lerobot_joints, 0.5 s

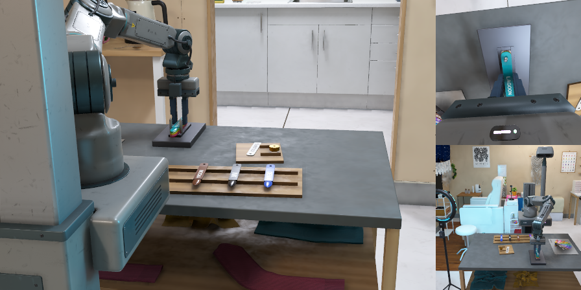R joints -23 75 -57 60 59 71 153, 729 -13 52, 0 0 -100, -2 -100 0, 19. Torso joints 565. Base. Camera -912 -427 508, 94 17 -30, 18 -98 -2
{"j1.pos": -22.9, "j2.pos": 75.3, "j3.pos": -57.3, "j4.pos": 60.2, "j5.pos": 59.5, "j6.pos": 71.0, "j7.pos": 153.2, "grip.pos": 17, "t1.pos": 564.9, "forward.pos": 0.0, "left.pos": 0.0, "turn_left.pos": 0.0}

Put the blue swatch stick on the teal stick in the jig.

{"j1.pos": -22.9, "j2.pos": 74.7, "j3.pos": -57.7, "j4.pos": 59.8, "j5.pos": 58.7, "j6.pos": 72.0, "j7.pos": 153.8, "grip.pos": 28, "t1.pos": 565.0, "forward.pos": 0.0, "left.pos": 0.0, "turn_left.pos": 0.0}
